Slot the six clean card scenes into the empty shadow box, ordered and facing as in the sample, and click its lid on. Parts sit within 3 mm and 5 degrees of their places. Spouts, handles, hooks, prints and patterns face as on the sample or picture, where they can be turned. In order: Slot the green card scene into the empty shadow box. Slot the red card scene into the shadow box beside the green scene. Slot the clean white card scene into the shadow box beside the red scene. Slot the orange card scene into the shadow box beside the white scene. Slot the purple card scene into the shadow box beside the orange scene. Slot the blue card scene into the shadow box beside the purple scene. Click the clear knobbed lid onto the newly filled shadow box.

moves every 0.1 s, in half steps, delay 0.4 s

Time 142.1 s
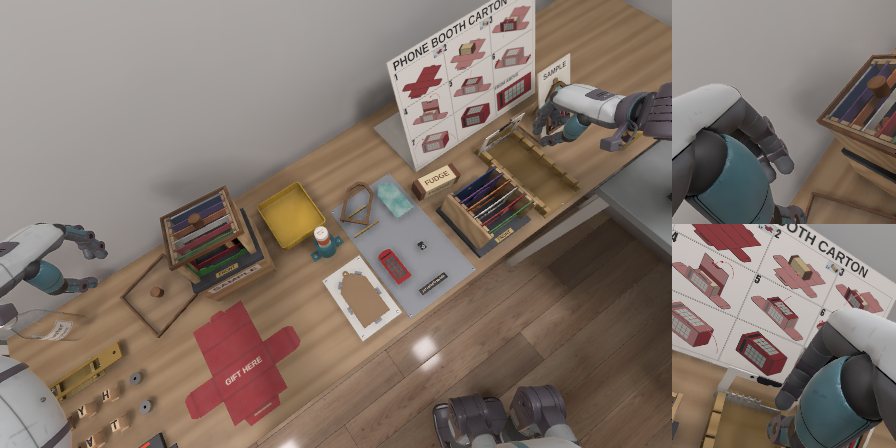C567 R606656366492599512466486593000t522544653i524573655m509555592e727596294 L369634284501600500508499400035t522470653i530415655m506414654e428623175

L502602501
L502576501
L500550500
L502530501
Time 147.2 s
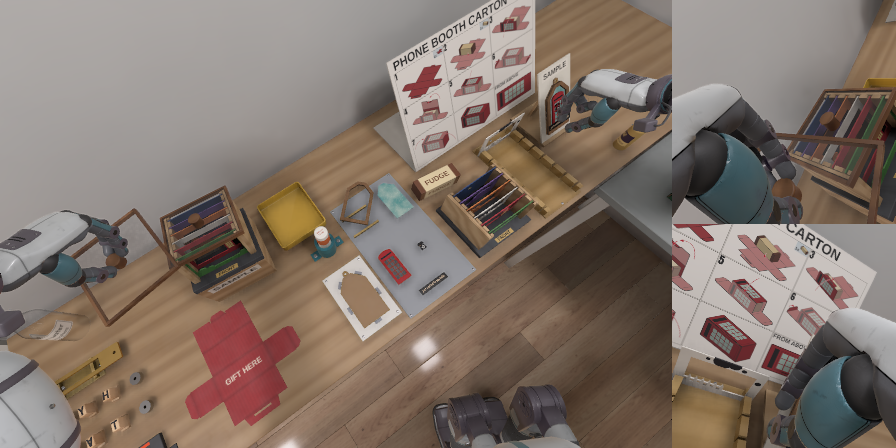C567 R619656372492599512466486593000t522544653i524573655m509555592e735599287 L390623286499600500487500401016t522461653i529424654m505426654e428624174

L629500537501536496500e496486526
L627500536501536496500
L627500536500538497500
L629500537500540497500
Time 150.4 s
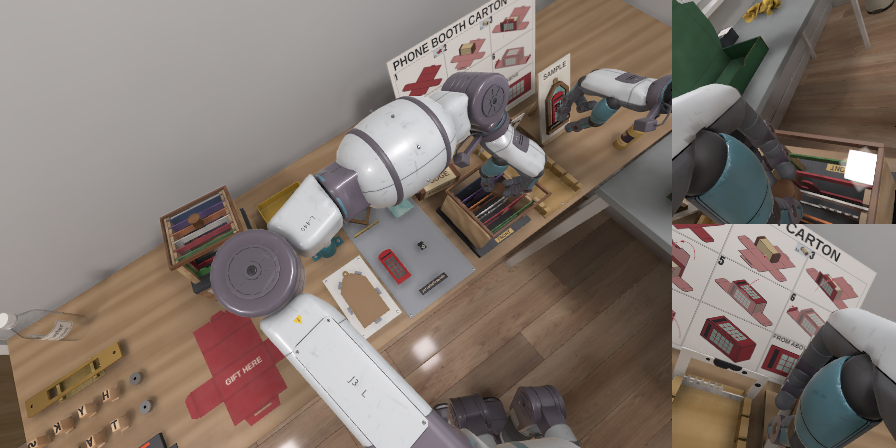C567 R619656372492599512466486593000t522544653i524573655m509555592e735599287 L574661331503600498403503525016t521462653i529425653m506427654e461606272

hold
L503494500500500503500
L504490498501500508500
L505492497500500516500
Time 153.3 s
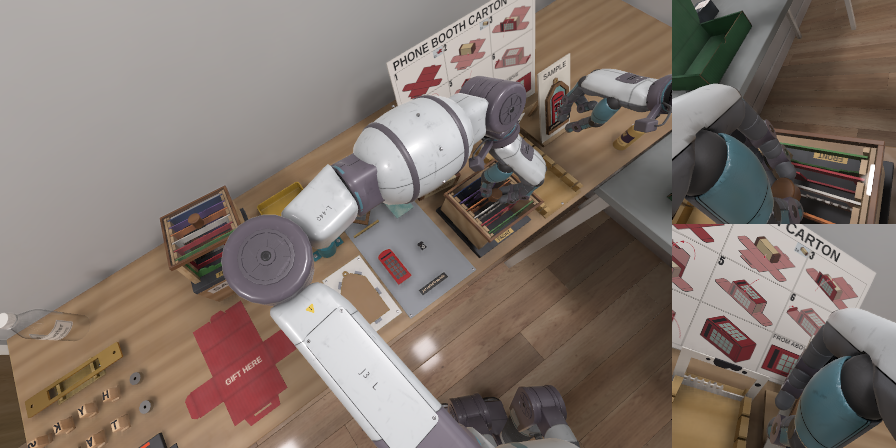C567 R619656372492599512466486593000t522544653i524573655m509555592e735599287 L575667330491600498404491525016t522462653i529425653m506427653e466603276

L499532502
L499536502
L499538502
L499542502
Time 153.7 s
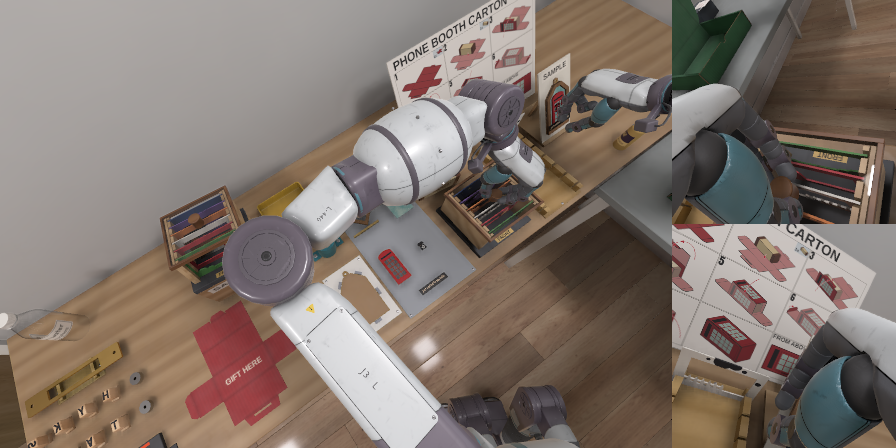C567 R619656372492599512466486593000t522544653i524573655m509555592e735599287 L575669330491600498403492525013t522462652i530427652m506428652e466603276

L499546502497500503500e500524506
L499502504499500502500e502496501
hold
hold
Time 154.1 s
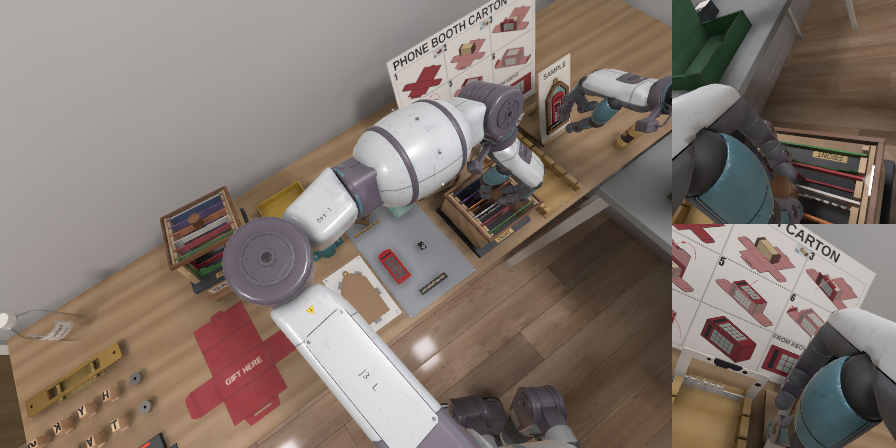C567 R619656372492599512466486593000t522544653i524573655m509555592e735599287 L575669330492600498403492525013t522462652i530428652m506429652e466604276

hold
hold
hold
L500506497
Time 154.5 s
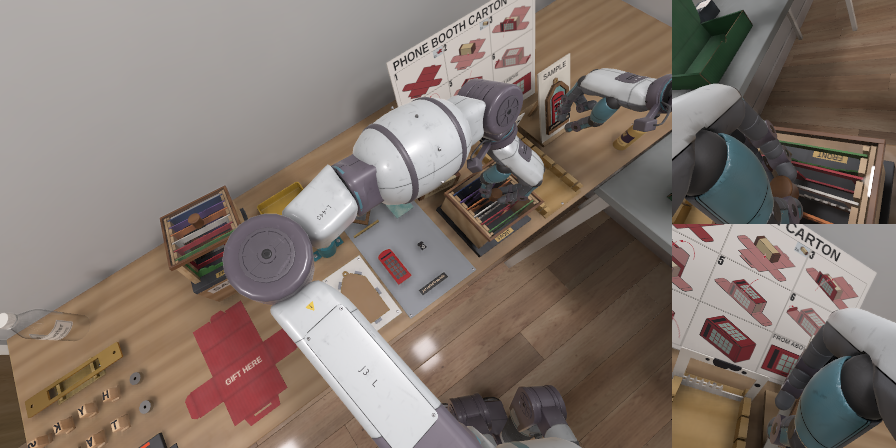C567 R619656373492599512466486593000t522544653i524573655m509555592e735598287 L575669331492600497403492525013t522461652i530427652m506428652e466603276

hold
L498506499497500503500
hold
hold
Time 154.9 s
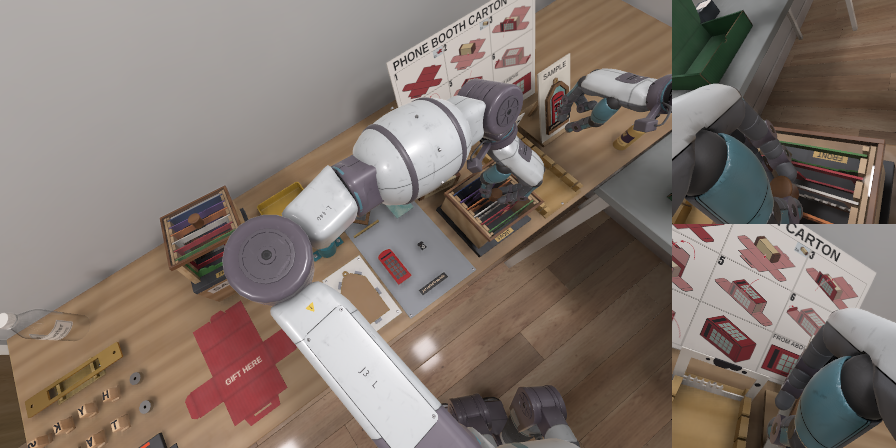C567 R619656372492599512466486593000t522544653i524573655m509555592e735598287 L575669331492600498403492525013t521461652i530427653m506428653e466603276

hold
L500502497
L500498497i499510497m500505498
hold
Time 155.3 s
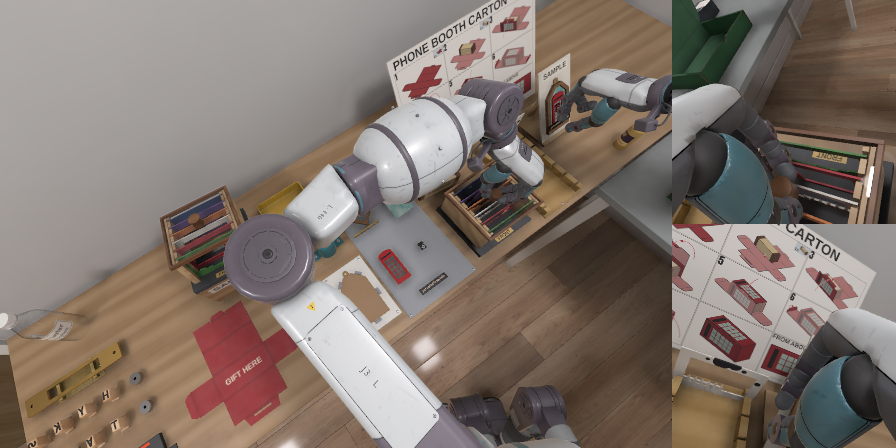C567 R619656372492599512466486593000t522544653i524573655m509555592e735598287 L575669331491600497403492525014t521461652i530427653m506428653e466603276

hold
L500498497502500501500
hold
hold
hold
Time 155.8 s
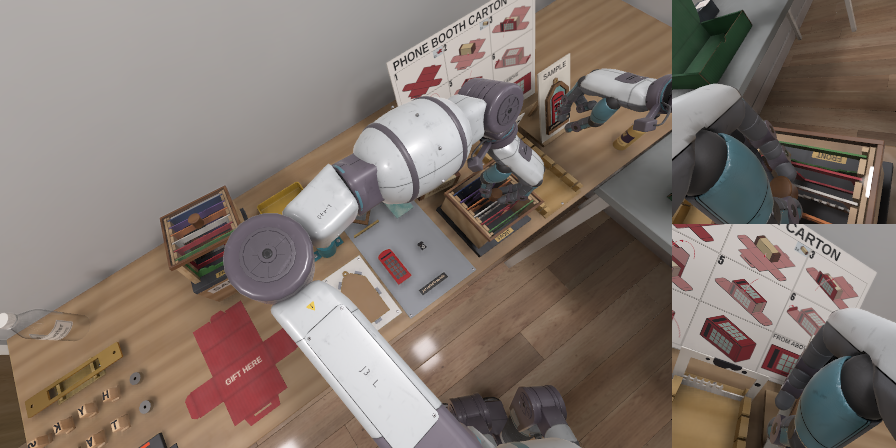C567 R619656373492599512466486593000t522544653i524573655m509555592e735598287 L575669331491600497403492525014t521461652i529426653m505428653e466603276

hold
hold
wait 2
L498496499
hold
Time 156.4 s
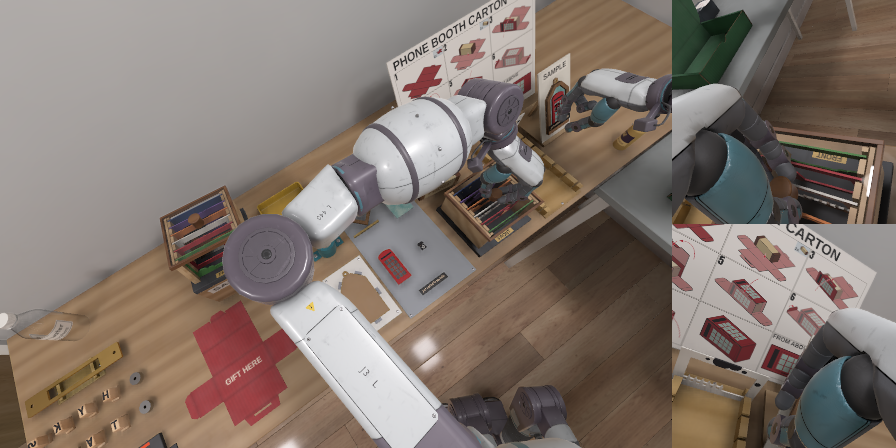C567 R619656373492599512466486593000t522544653i524573655m509555592e735598287 L575669331491600497403492525014t521461652i529426653m505428653e466603276

L500498500500500500500
hold
hold
hold
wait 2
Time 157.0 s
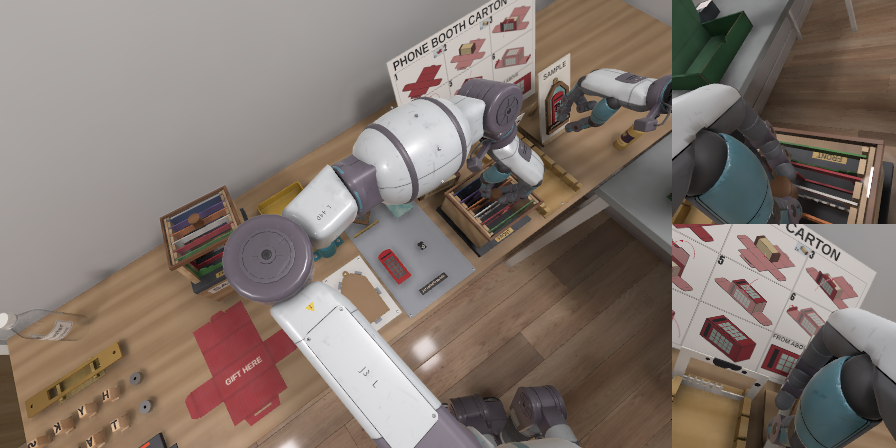C567 R619656373492599512466486593000t522544653i524573655m509555592e735598287 L575668331492600497403493525014t521461652i529426653m505428653e466603276

L498500499500500503500t502482495i500510497
L498502499t501492498i500504499m500502499
Lt500501500i499500500m500501500
Li500499500m500499500
Li500499500m500499500
Lt500500499i500499500m500498500
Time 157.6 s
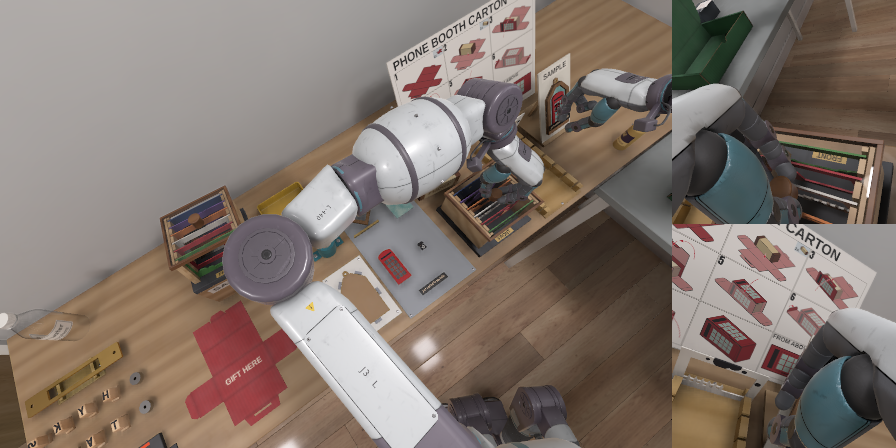C567 R619656373492599512466486593000t522544653i524573655m509555592e735598287 L575668331491600497403492525014t521461652i529426653m505428653e466603276

L500502500t500502500i500498500m500498500
L501498498t500506500i500493500m500492500
L500484500t501510501i500486501m501485501
L500464497t501507500
L498440490t501504500i500495501m501493501
L494428482m500499501
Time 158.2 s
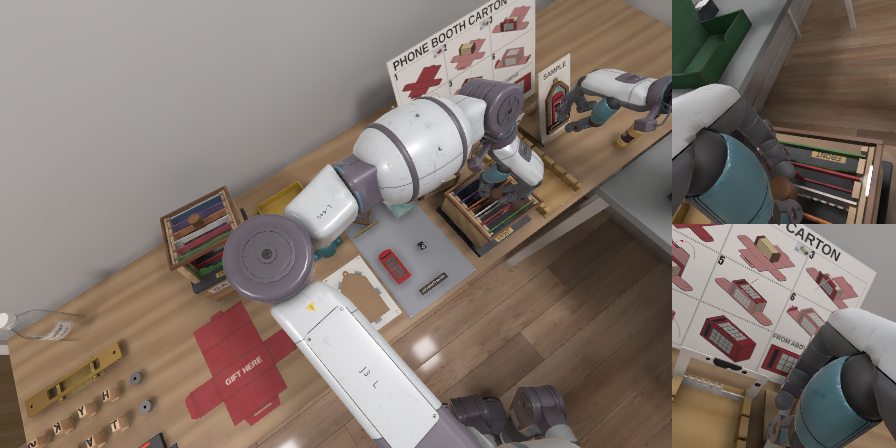C567 R619656372492599512466486593000t522544653i524573655m509555592e735598287 L575669331491600497403492525019t521464652i529424653m505425653e466603276

L484428463
L473438445
L470446437t500500501e464486453
L473452440
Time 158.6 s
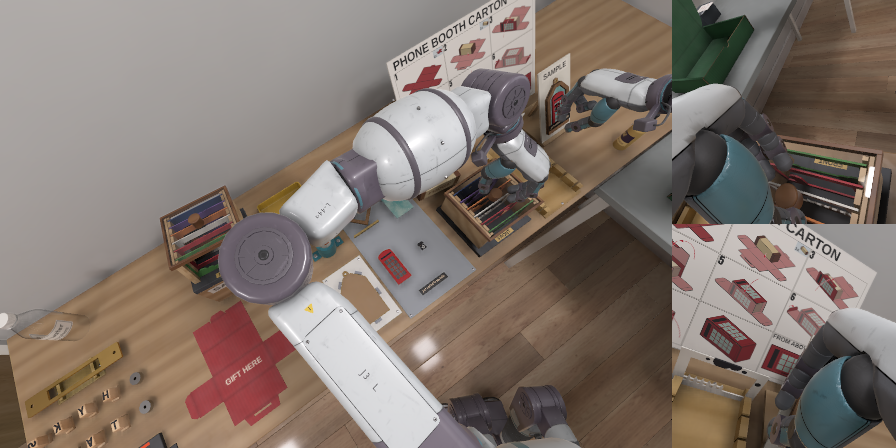C567 R619656373492599512466486593000t522544653i524573655m509555592e735598287 L574661330491600497403492525040t521472653i529411654m506411654e466599275

L478464455
L486474470
L493490486
L498498499
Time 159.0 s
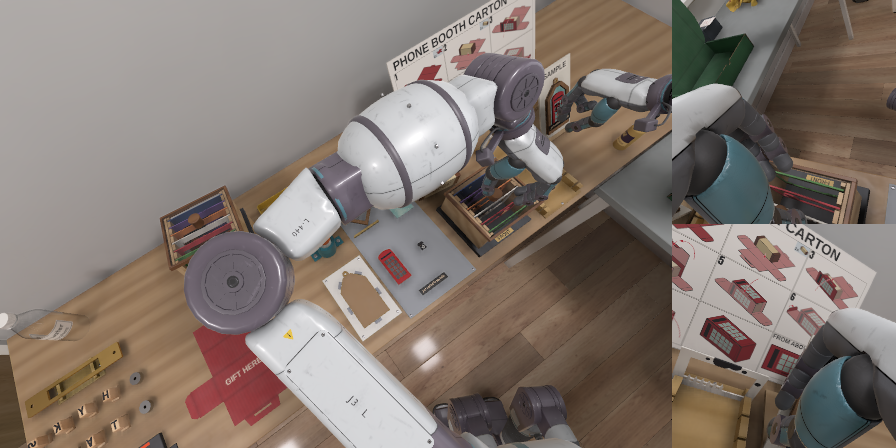C567 R619656372492599512466486593000t522544653i524573655m509555592e735599287 L569647319491600498403491525040t522473653i529412654m506412655e459593266

hold
hold
L500500500
hold
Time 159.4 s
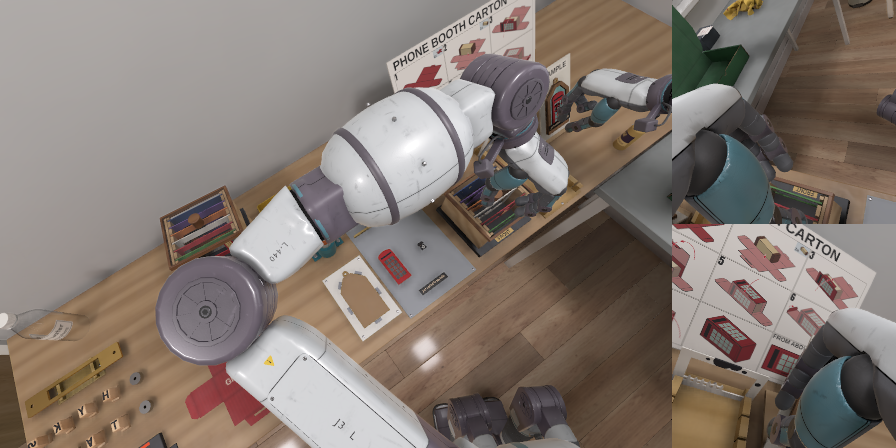C567 R619656372492599512466486593000t522544653i524573655m509555592e735599287 L566641312491600498403492525040t521473654i529412654m506412655e455591260

hold
hold
hold
hold
